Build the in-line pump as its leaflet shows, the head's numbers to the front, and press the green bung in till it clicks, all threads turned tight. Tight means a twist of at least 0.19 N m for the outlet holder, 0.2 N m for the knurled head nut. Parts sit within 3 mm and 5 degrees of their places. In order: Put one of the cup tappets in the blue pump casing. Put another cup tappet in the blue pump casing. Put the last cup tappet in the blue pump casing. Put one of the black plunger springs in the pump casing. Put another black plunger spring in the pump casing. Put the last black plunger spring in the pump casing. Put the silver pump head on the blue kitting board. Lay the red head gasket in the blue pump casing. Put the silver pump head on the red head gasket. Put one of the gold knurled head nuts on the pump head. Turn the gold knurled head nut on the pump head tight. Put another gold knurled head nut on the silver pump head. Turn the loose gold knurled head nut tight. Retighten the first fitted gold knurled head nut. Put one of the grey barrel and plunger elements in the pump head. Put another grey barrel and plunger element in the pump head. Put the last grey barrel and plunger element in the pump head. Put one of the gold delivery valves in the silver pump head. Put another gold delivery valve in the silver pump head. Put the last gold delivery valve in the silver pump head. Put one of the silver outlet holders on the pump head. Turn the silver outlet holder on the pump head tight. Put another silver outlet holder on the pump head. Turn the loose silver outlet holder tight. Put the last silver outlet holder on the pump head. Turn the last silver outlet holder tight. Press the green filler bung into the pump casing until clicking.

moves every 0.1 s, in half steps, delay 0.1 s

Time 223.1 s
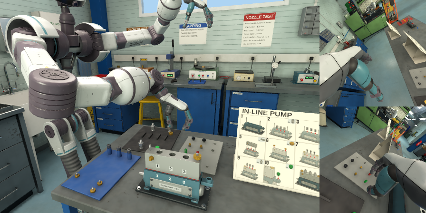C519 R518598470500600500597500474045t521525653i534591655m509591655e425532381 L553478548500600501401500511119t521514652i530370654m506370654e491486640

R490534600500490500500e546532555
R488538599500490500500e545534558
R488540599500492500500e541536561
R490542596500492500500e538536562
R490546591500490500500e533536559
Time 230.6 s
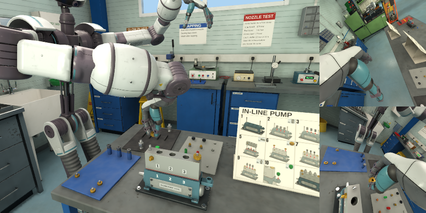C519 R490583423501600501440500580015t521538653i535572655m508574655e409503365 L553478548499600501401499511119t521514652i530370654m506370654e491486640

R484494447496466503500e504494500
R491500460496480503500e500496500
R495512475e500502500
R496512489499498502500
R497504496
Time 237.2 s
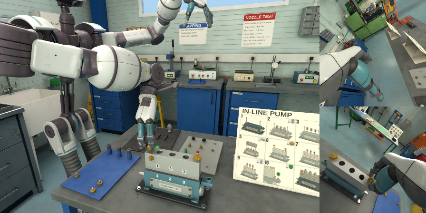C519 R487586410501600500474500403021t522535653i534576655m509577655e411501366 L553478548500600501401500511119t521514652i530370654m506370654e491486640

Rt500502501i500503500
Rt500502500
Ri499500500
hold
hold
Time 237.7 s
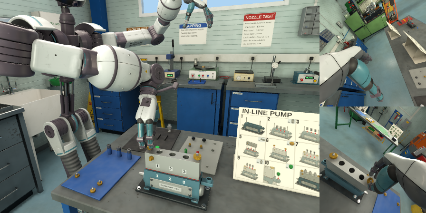C519 R487586410500600500474500403024t522536653i534581655m509580655e411502366 L553478548499600501401499511119t521514652i530370654m506370654e491486640

hold
R500502500
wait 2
R499500502500456500500t500503500i501495500m500496500
R499500502500414500500t500504500i501494500m500495500e442474473
R497500501500398500500t500504500i500493499m500495500
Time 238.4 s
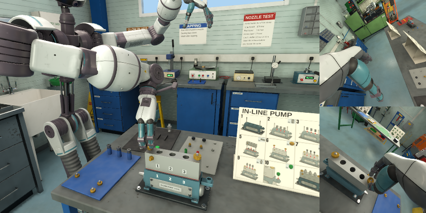C519 R487587410500600500495500400020t522538653i534578655m509578655e405499363 L554478548499600501401499511119t521514652i530370654m506370654e491486640

R497498501501396498500t500504500i500495499m500495500e402474464
R496500500501394498500t499504500m500499499
R500498500501394498500t499504500e384486468
R500500500503396499500t500502499i499499500m500496498
R500498500503400499500t501507497i499497499m500493498e398490480
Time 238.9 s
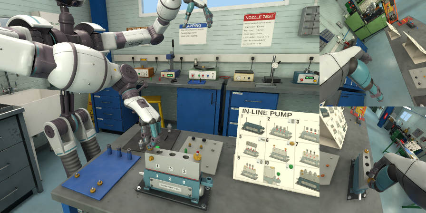C519 R486587410499600499573500432010t521543653i534572654m509576655e385495356 L553478548499600501401499511119t521514652i530370654m506370654e491486640

R500498500504410497500t502512496i499494498m500490497
R499498502504422497500t501512496i499494498m500490496e447486494
R498500504503430499500
R498500504503440499500
R498498504504448500500e496470503
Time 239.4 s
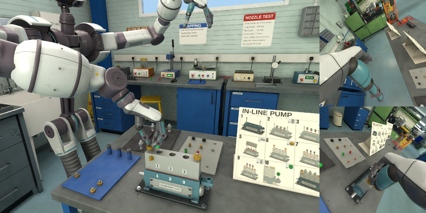C519 R487587410499600498600501504000t522555649i533568653m509573654e368491353 L553478548499600501401499511119t521514652i530370654m506370654e491487640

R496498503503452499500t501503499e509462504
R496498503503454499500m500493497
R497500501502456501500t501504499i499495499m500495499e509506500
R504498497502454501500t501503499i499496499m500497500e499534497
R501500498502452501500t499489503i501504501m500504502e504550497
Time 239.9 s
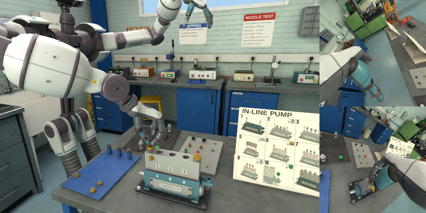C519 R486586410500600499588500547000t522554649i533567653m509567652e369486353 L553478548499600501401499511119t521514652i530370654m506370654e491487640

R499500497502452501500t499491504i501504501m500505502e505554498
R498502499501450503500e513554500
R503498499500440500500
R502500501500428500500
R502502501501420503500
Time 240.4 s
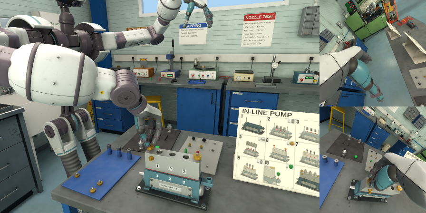C519 R487586410501600500550500587005t521545654i534571654m509571654e375500354 L553478548500600501401499511119t521514652i530370654m506370654e491486640

R503502499501408503500e588514517
R503502499499400502500
R504500502498396504500e608504530
R504500502498396504500
R502500501496396503500e601494540
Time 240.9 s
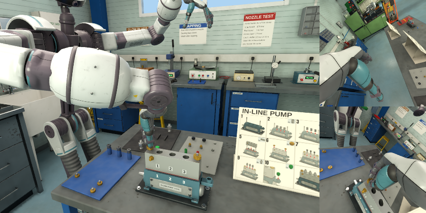C519 R487586409502600501474500596005t521545654i534571654m509571654e394503358 L553478548499600501401499511119t521514652i530370654m506370654e491486640

R500502500496412504500
R500512500496452504500
R498520499496502503500
R499516497497554501500e466504483
R498518495497590501500m500502502e434504471
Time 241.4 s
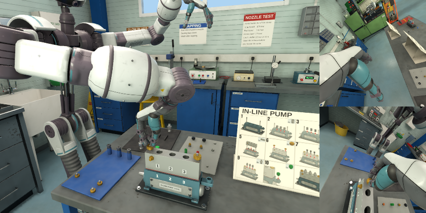C519 R487587410501600501430500571005t521545654i534571654m509569653e405503363 L553478548499600500401499511119t521514652i530370654m506370654e491486640

R498518495499604502500t501500499m500503502e412506465
R498518495499606502500m500503503e403504467
R496518496502606501500m501504503e397500468
R496516496503602499500m501505504e399494474
R494516495501592498500t502502500e413490481
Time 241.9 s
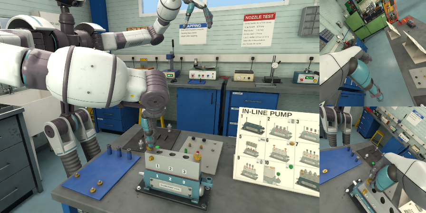C519 R488587410500600499517501599006t520543653i534571654m509569652e382501355 L553479548499600500401499511119t521514652i530370654m506370654e491487640

R493516496500584500500m501506504e428486488
R492518498502574501500m501506505e445484493
R494518499502562501500t502501500m501506505e460484495
R494518499502554501500m500507505e470486496
R493520501502552501500
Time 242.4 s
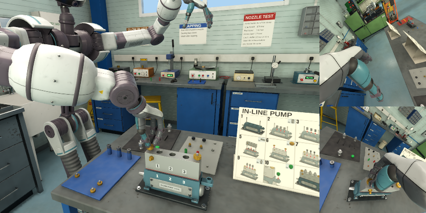C519 R488587410500600499575500566005t522545653i534571654m509569653e369496353 L553478548499600501401499511119t521514652i530370654m506370654e491486640

R491520500502552501500t501501501e479506498
R491520500501554503500m501508505e477528497
R493520501501554503500m501508505e480544499
R493522501501554503500t500499500e485550499
R494522499502558501500m501507505e495544502
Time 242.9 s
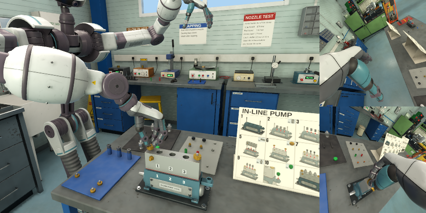C519 R487586410500600500596500528005t522546654i534571654m509571654e364500352 L553479548499600501401499511119t521514652i530370654m506370654e491487640

R494522499502564501500
R496522500501570503500
R496524503501580503500t499499500
R496524503501592503500e573528510
R496524503501600503500m501505504e595528516
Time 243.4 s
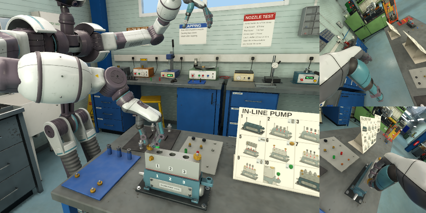C519 R487586410501600500592499460007t522545654i534571654m509573655e371509354 L553478548499600501401499511119t521514652i530370654m506370654e491486640

R497524505501604503500e609532524
R497524505501604503500m500504504e617524530
R499524506503604504500e617526534
R500524504503604504500e611520538
R502522505501604503500m500505504e603504541
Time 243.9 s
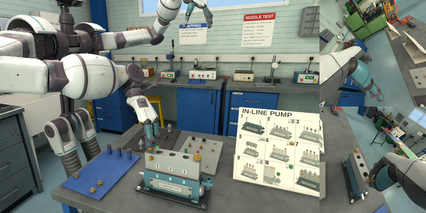C519 R486586410501600500520500402006t521544654i534571654m509571654e398514361 L553478548499600501401499511119t521514652i530370654m506370654e491487640

R503514504499578502500e573498532
R504504502501536503500e532498516
R502502501501484503500m501508504
R501502498500434500500
R499504497499406497500e426464465
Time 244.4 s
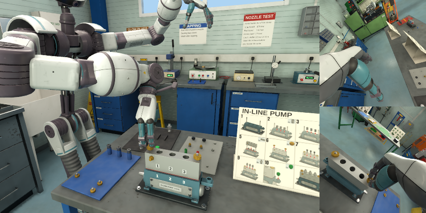C519 R487586411499600500483500402006t521544654i534571655m509571656e406512365 L554478548499600501401499511119t521514652i530370654m506370654e491486640

R497504496501396498500
R499504497501394498500m501506502e391472463
R502506496502396496500m501505501
R502506496504398497500e386480474
R499504497504402497500
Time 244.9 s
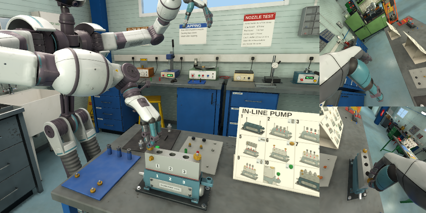C519 R486586410498600499575501434007t521544654i534571655m509573656e378503354 L553478548500600500401500511119t521514652i530370654m506370654e491486640

R501504498504408497500m500504501
R501504498504420497500e437484493
R501504498504428497500m500503501
R501504498505434498500
R503504499505440498500m500502501
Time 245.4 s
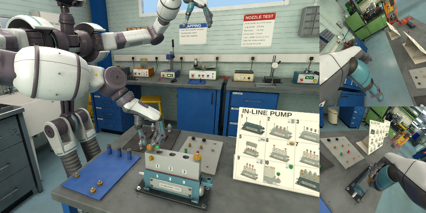C519 R486586410499600498600501505008t521544654i534571655m509574655e364499352 L553478548500600500401500511119t521514652i530370654m506370654e491486640

R503502499503444499500m500502501e500482500
R501502498502446501500m500502501
R503502499502448501500m501501501
R503504499502448501500
R503504499502446501500e518528500
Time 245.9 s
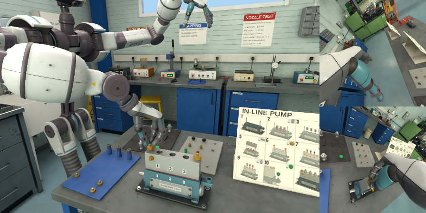C519 R486586410500600499587501549008t521544653i534571655m509573655e365497352 L553478548500600501401499511119t521514652i530370654m506370654e491486640

R500502500504444502500m499500500e520546501
R500504500504438502500m499499500
R501502498502428501500
R503502499499420502500
R502502501498410504500m500499499
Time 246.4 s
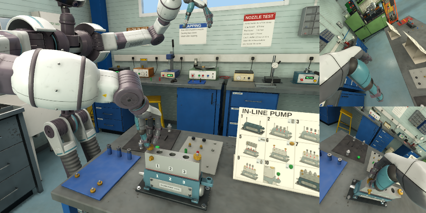C519 R487586409501600500540499592007t521544653i534571655m509572655e376506354 L553478548500600501401500511119t521514652i530370654m506370654e491486640

R502502501498400504500e602512524
R502502501500396504500
R504500502498396504500e608500534
R502504501496396503500e605490537
R502500501496406503500e589480536
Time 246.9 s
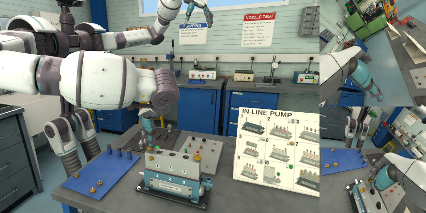C519 R487586410502600501450500587006t521544653i534571655m509571654e401508362 L553478548499600501401499511119t521514652i530370654m506370654e491487640

R502498501496444504500
R500500500496480504500
hold
hold
hold
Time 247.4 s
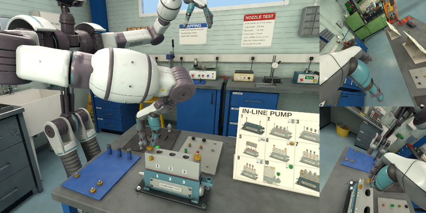C519 R487586410500600501423500564006t521544653i534571655m509571654e408506365 L553478548499600501401499511119t521514652i530370654m506370654e491486640

R500502500
R500510500
R500518500500508500500
R501518498500544500500
R501518498500582500500e436508472
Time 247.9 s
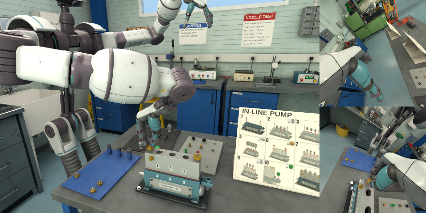C519 R487587410500600500425500566006t521544654i534571655m509570653e408506365 L553478548499600500401499511119t521514652i530370654m506370654e491486640

R500518496500600500500m500502502e414502466
R498518495501604498500t500501500m500503503e402502464
R498518495501606498500m501503503e395500468
R497518496503604499500e397498473
R496518496503594499500t500501499m501504504e407492480
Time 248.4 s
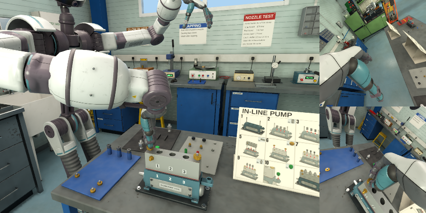C519 R487587410500600499511501599006t521544654i534571655m509569653e382505355 L553479548499600500401499511119t521514652i530370654m506370654e491486640

R496518496503586499500m500505504e422490485
R495518497503578499500t501502499e436488490
R495518497501566498500m501506505e452488494
R495518497500558500500e464488495
R494518499502556501500t501501500m501507505e474492498
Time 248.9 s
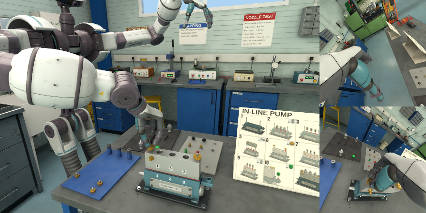C519 R488587410501600499574500567005t521545653i534571655m509569653e367501353 L553478548499600500401499511119t521514652i530370654m506370654e491487640

R493520501502554501500e476504499
R491520500501554503500t500500501m501508505e480512499
R491520500501556503500e489514499
R493520501501556503500m500508505
R495522502501560503500
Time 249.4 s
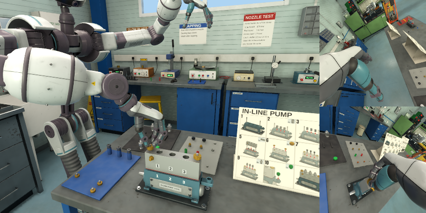C519 R487587410501600500596500528005t521545653i534571655m509571654e363501352 L553478548499600501401499511119t521514652i530370654m506370654e491486640

R495522502502566501500t500499500
R495522502502570501500m501507505
R495522502501580503500e551522506
R496522503501592503500e576520509
R498522504501600503500e597528517
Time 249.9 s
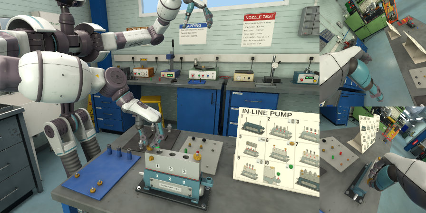C519 R487586410501600500594499466007t521545653i534571655m509572655e368506353 L553478548499600501401499511119t521514652i530370654m506370654e491486640

R498524504503602504500e609534524
R498524504503604504500e614536531
R497524505502604505500m501506504e611540538
R499524506502604505500e607524541
R499522506501602503500e603492541
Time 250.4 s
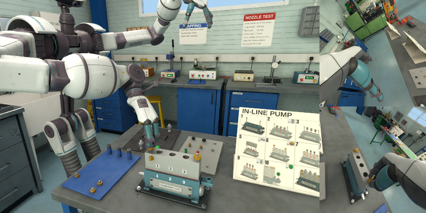C519 R487586410502600500527500404007t521544653i534571655m509572655e394513359 L553478548499600501401499511119t521514652i530370654m506370654e491486640

R500516504501574503500e573484528
R501504503m500507504e531490514
R500502500501476503500e489486495
R501504498502428501500
R497504496500404500500e425470467
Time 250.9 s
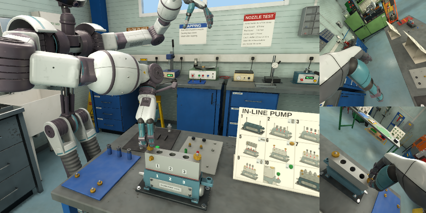C519 R487586410500600500484500401007t521544653i534571655m509573656e407509364 L554478548499600500401499511119t521514652i530370654m506370654e491487640

R496506498501396498500m500504501
R498506499503394499500e390476465
R500504500503394499500m501503501
R499504497501398498500m501502501e387482475
R497506496503402499500
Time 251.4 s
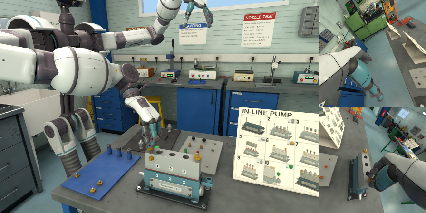C519 R487586410499600499570501428008t521545653i534571655m509575656e384502356 L553477548500600500401500511119t521514652i530370654m506370654e491486640

R498504499504410497500m500501500
R500504500504420497500e438486494
R501504498505428498500m500501500
R501504498504434500500
R501504498503440499500m500499500
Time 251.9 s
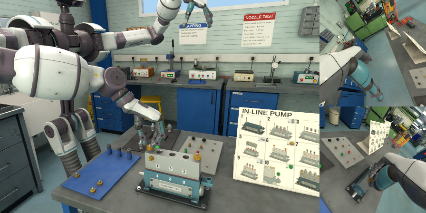C519 R486586410499600499600501506007t521545653i534571655m509573655e365497352 L553478548500600500401500511119t521514652i530370654m506370654e491486640

R500502500503446499500e502482501
R501502498504448500500
R501502498502448501500
R503502499502448501500e515516501
R503502499502448501500e515536501
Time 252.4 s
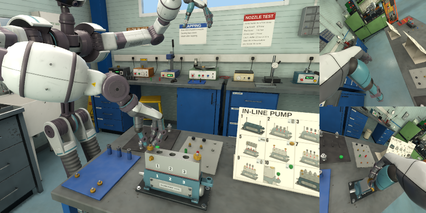C519 R486586410500600499585501553006t521545653i534571655m509572655e367496353 L553478548500600501401499511119t521514652i530370654m506370654e491486640

R501502498502448501500m500500499e515548501
R500502500502442501500
R500502500501432503500m500499500
R503500499501422503500
R502502501501410503500
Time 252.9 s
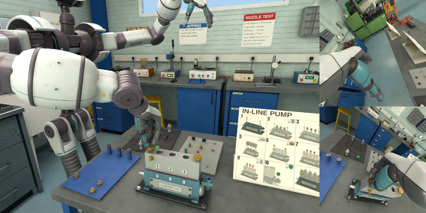C519 R487586409501600499549500587007t521545653i534571655m509572654e373503353 L553478548500600501401500511119t521514652i530370654m506370654e491486640

R502502501501402503500
R504502500499398502500e606508529
R504502502498396504500
R502500501498396504500m500501500e605496537
R501502503496400503500e596482537
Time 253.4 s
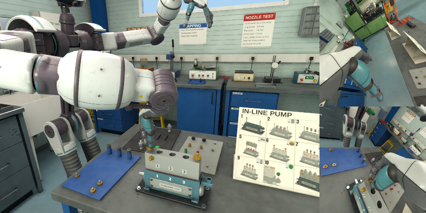C519 R487586410502600501454500589006t521545653i534571655m509571655e401508361 L553478548500600501401499511119t521514652i530370654m506370654e491486640

R502500501496434503500
hold
hold
R499500497497500501500
hold
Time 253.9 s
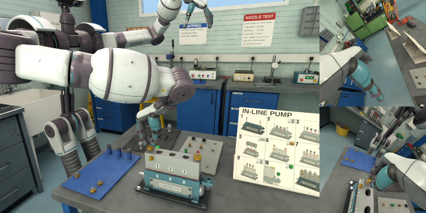C519 R487586410500600501424500565006t521544653i534571655m509571654e408505365 L553478548499600501401499511119t521514652i530370654m506370654e491486640

R500510500
R500520500499504502500
R500518500500538500500e474506489
R501518498500580500500e439506474
R499518497500600500500m500502502e414508466
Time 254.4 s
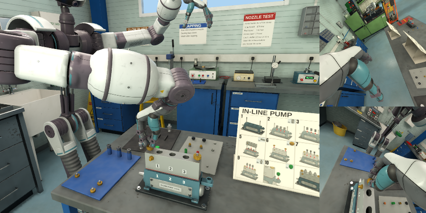C519 R487587410500600500437501578006t522544653i534571655m509569653e402506362 L553478549499600500401499511119t521514652i530370654m506370654e491486640

R497518496500604500500t499501500m500503503e403506465
R498518495503604499500e395502468
R497518496503604499500m500504504e395496472
R497518496503596499500e405492479
R496518496503588499500t500502499m501505504e420490485
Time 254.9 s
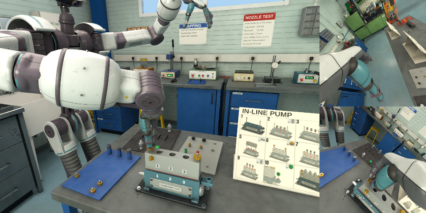C519 R487587410500600499527501596006t521544654i534571655m509569653e378504354 L553478548499600500401499511119t521514652i530370654m506370654e491486640

R496518496501578498500m501506504e434488489
R495520497501566498500m501506504e452488494
R494518499502558501500m501507505
R494518499502556501500
R494520499502556501500t501501500m501507505
